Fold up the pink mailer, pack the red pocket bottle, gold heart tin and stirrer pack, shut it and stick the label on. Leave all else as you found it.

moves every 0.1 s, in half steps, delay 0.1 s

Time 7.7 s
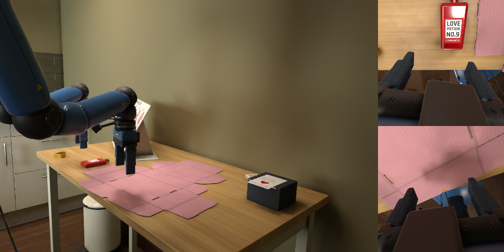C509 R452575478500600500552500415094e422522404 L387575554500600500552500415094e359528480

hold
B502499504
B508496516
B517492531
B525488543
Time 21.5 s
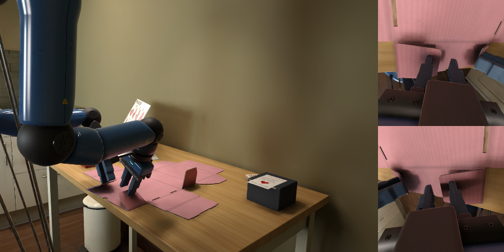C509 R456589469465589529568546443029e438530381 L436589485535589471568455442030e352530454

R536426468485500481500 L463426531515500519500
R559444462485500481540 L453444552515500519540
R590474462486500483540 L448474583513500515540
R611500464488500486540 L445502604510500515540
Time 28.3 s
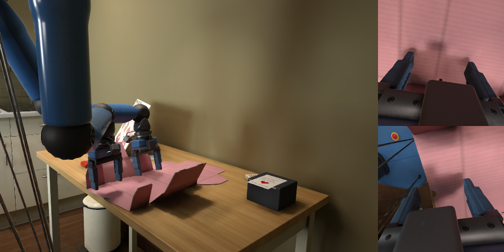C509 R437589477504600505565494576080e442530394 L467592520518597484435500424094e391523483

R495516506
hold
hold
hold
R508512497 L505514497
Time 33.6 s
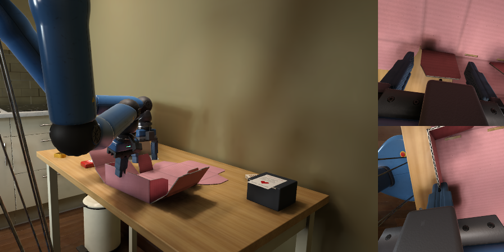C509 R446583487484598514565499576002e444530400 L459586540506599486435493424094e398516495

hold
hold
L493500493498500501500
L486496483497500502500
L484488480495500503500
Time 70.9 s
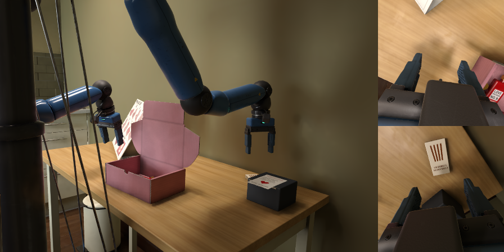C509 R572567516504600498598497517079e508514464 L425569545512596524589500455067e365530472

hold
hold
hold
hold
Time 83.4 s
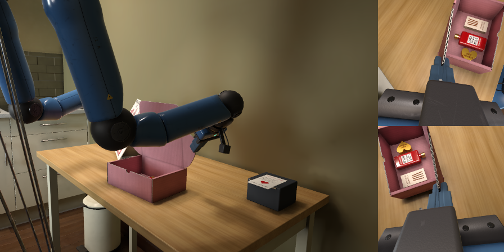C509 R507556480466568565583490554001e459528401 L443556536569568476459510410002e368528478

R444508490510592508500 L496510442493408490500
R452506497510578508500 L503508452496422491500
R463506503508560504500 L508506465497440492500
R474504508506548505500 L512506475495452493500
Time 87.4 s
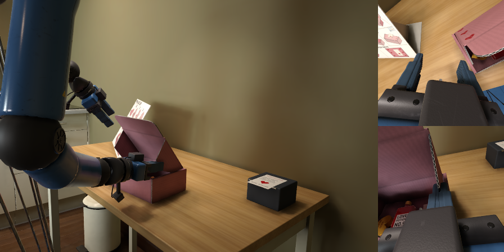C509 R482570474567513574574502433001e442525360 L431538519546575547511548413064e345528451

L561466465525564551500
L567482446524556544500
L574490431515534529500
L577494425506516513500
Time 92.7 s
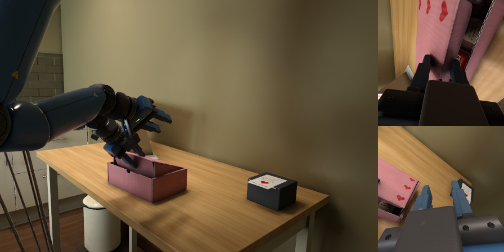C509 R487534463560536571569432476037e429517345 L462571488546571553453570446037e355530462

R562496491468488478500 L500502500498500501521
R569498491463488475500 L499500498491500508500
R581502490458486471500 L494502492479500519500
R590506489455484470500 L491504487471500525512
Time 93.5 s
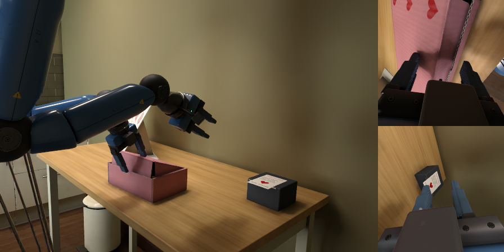C509 R522537459563549560539413531037e423527377 L458572485525592530440539430077e365530462

R581588487 L490528490478500520500
R575590489 L494526495483500514500
R567584488 L498524497
R558576489 L499520498
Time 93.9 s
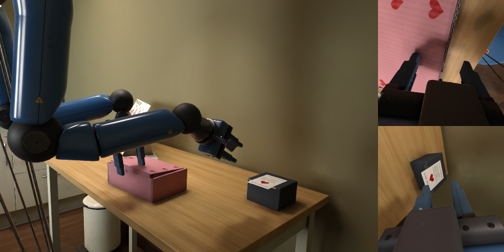C509 R541555456563550559537413533037e432530386 L457577482510599512435515425077e372530463

R541556493 L499512498
R528536495 L499500498
R513518498 L499480498
L500458500
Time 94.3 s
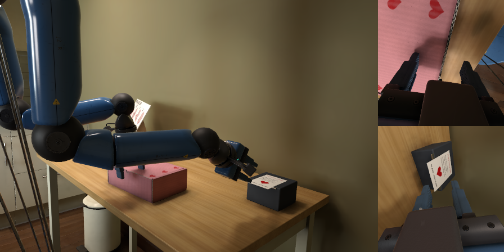C509 R551567454564550559537413533037e440530390 L456579482509599511435514425076e372530463

L500442500505500497500
L500438500511500492500
L500460500
hold
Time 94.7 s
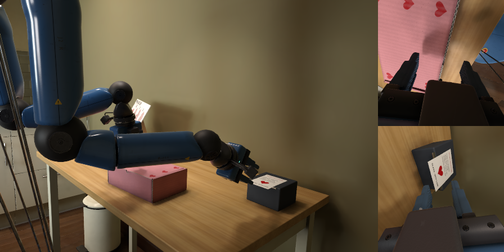C509 R552568454564550559537413533037e440530391 L456570482511598513436517426076e372530463

hold
hold
R512520514
R523536526
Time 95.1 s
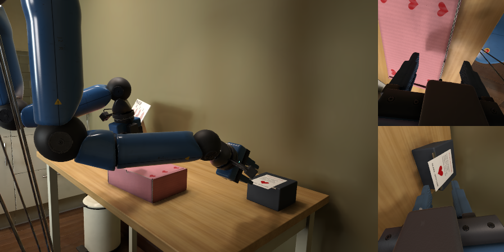C509 R552568454564550559537413534037e440530390 L456567482513598516436520426076e372530463

R532540532
R532536532
R529526528498502501500
R523516523498502501462
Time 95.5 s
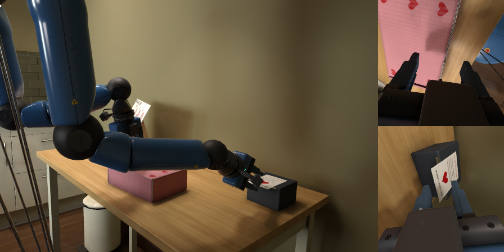C509 R558576461564550559537413533037e449530394 L456567482513598516436520426076e372530463

R514502513
R504494502
R499488498
R503484501
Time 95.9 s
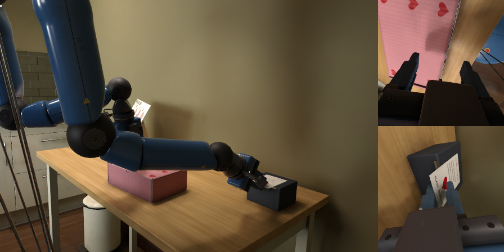C509 R561578463564551558538414534014e453530396 L456567482513598516436520426076e372530463

R501496502500500500500 L501500502
R500500500 L503500508499500498460
L515494539500500500460
R499498498 L526490572498500501460
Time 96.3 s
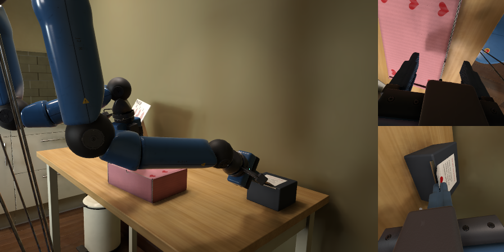C509 R561576464564550558537413534000e453530396 L457567483513598515436520426076e372530463

R493492493 L531490590
R484484487 L532490592498502501460
R474466477 L531488590501502502460
R467448470 L528488583500500500469
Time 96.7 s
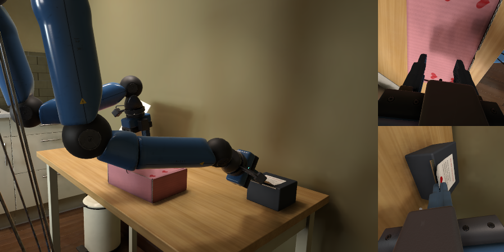C509 R560575463564550558537414534000e450530395 L462565498512598514436519426051e382527468

R464434466 L515492550
R460430474 L504496517
R433444502502498499500
R405462532503496498500
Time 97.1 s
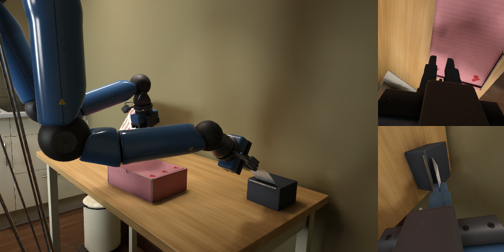C509 R552561456564550558537414534000e440530391 L467564512512598513435518426013e389525474

R392472544502496496500
R391476546502496496500
R389482548503494498500
R389490548503494498500
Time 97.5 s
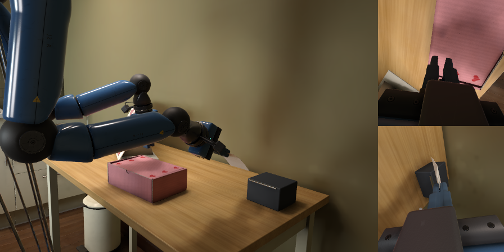C509 R530554464564548560535412533000e428529381 L467563512512598514435518426013e389525473

R389496548503494498500
R389500548505494497500
R387506547505494497500
R387512547
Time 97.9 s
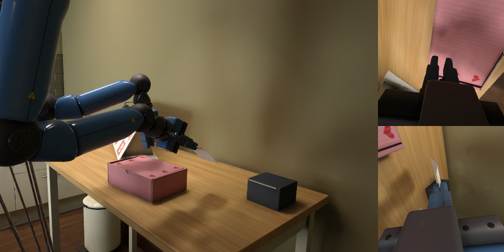C509 R508553473563546563532411533000e429526367 L467563512512598514435518426013e389525473

R389520548502496499500
R394526547503494498500
R403530543503494498500
R416528537
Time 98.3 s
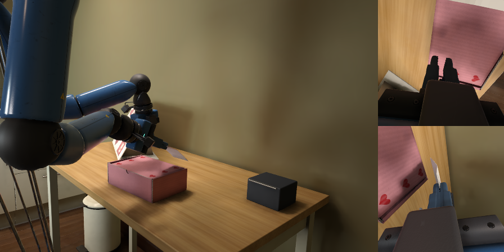C509 R481556484562542566528409531000e441527365 L467563512512598514435518426013e389525473

R436522527500496500500
R457516518
R479510508
hold
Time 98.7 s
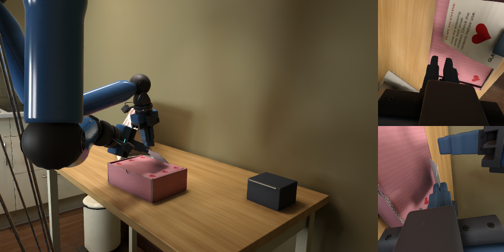C509 R467561490560541568527409531000e446528371 L467563512512598514435518426013e389525473

R500500500500500500500
hold
hold
R499522498
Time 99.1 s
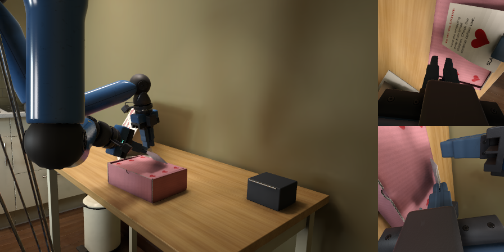C509 R466561490560541568527409531000e446528372 L467563512512598514435518426013e388525473

R497542495 L503502498499500503500
R492546491 L520514484495500506500
R490540490 L537528469488500511500
R493532490 L544536462485500513500
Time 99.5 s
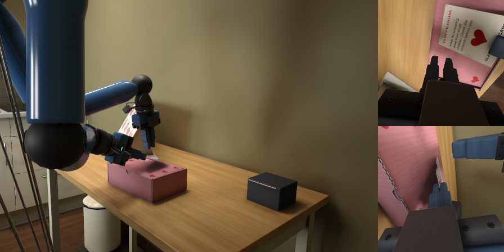C509 R465568489560541568527409531000e446528372 L469565511510599512435516426013e391524474

R498522494 L543538463485500513500
R499510498 L529538475488500511500
R497502499500500500514 L513538486490500507500
L502532496493500505500
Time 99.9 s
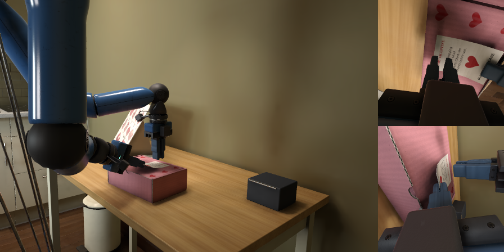C509 R465573488560541568527409531000e447528373 L477573504500600502434501425013e402519476

L500522500
R500500500 L500510500501500497500
R501500497501498502500 L500510500504500495500
R498498490503490505500 L500510500508500494500
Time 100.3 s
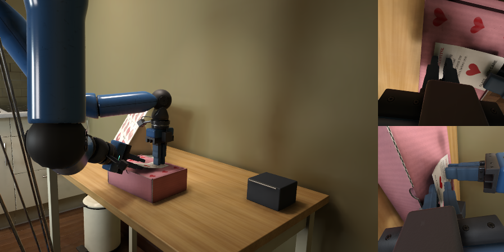C509 R464573488561541568527409531014e447528373 L478577503499600499434499425013e403518477

R494498480505482507500 L500508500510500493500
R491494472507476507500
R492488467507474510500 L499506498
R497472453499484513500 L494496495
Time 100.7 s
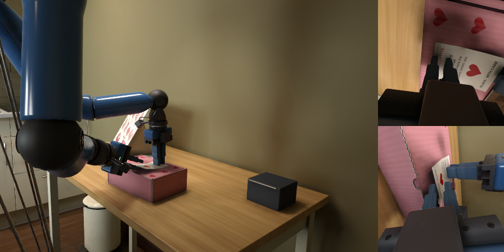C509 R462572484550540577527409531014e448526364 L478577503503600504434505425013e400520475

R505456441487494514540 L488486486498500501500
R516454433483498514540 L474488469493500505500
R524462430483500514540 L460500457489500508500
R530470431483500514540 L468512468
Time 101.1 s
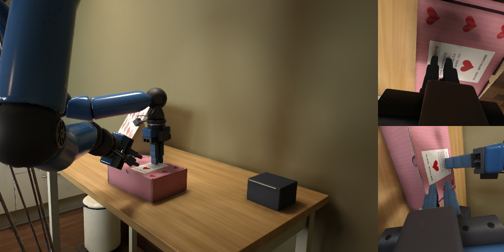C509 R464565472539550577534414539019e445519348 L475576500502600502434502425013e398521474

R534476433483500514500 L489516488
R534480440485500513500 L499514498503500498500
R533482446486500512500 L500508500508500494500
R529484453490500510500 L499504498510500493500
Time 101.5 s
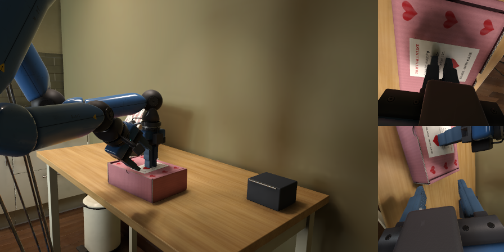C509 R471559457534563570543424548059e424513341 L471578495500600500434500425013e395523472

R516490477 L494492495
R505498494 L487484485498500501500
R502502499498500501500 L472490466492500506500
L462506456490500510500
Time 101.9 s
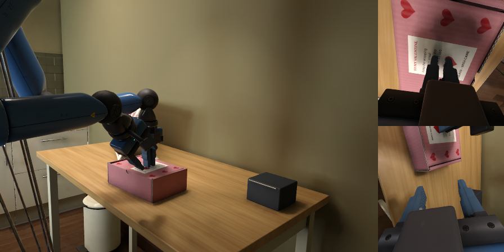C509 R474556451531568567546428552059e410511346 L469576494503600504434505425013e391525470

L475516471
L493518493500500500500
L498512501505500494500
L497498502512500489540
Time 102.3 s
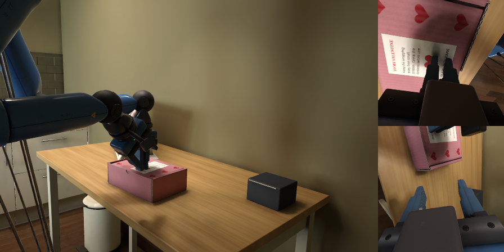C509 R474557450531568567546428552059e411512346 L464578488500600500434499425012e388526468

L493468507515500487540
L483438514515500487540
L464434525515500487540
L449444535515500487540
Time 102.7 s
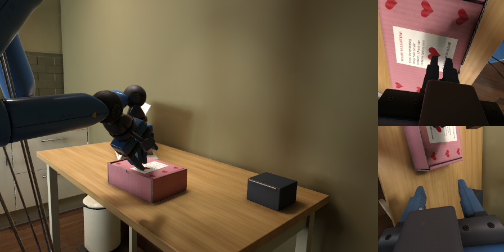C509 R475557451531568566546428552059e411512346 L463571489509599510435513425013e381528466

L443452540515500487535
L442456543517500486500
L443458544517500486500
L450464537515500490500
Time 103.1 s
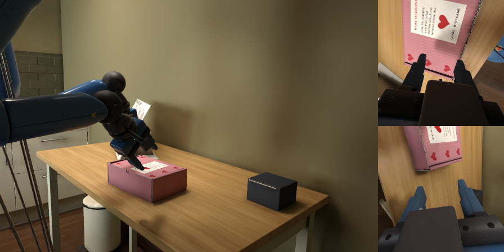C509 R474557450531568567546428552059e411512346 L452561496518596520437527427053e367530463

L470480521
L492494506
L501500502500500500500
L503500501
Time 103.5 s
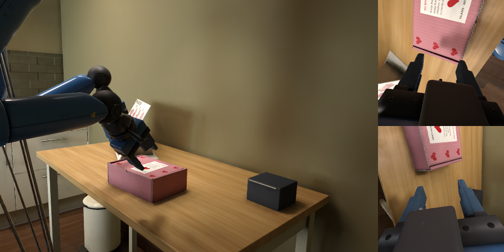C509 R474557450531568567546428552059e411512346 L444555503524593527439536430060e360530461

hold
hold
hold
hold
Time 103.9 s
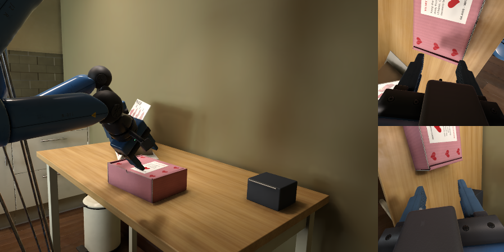C509 R475557451531568566546428552059e411512346 L444555503524593527439536430060e360530461

hold
L500500500
hold
hold
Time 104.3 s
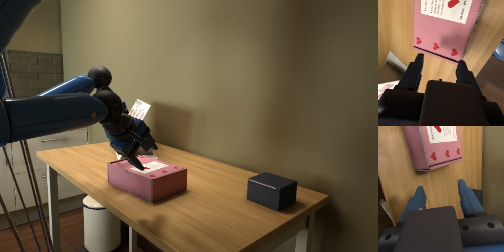C509 R474557450531568566546428552059e411512346 L444555503524593527439536430060e360530461

hold
hold
hold
hold
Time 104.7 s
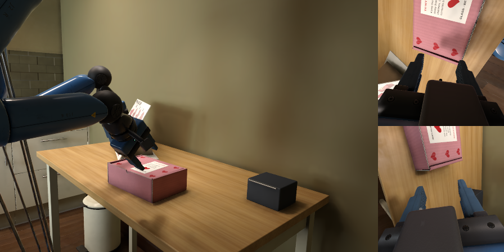C509 R474557450531568566546428552059e411512346 L444555503524593527439536430060e360530461

done
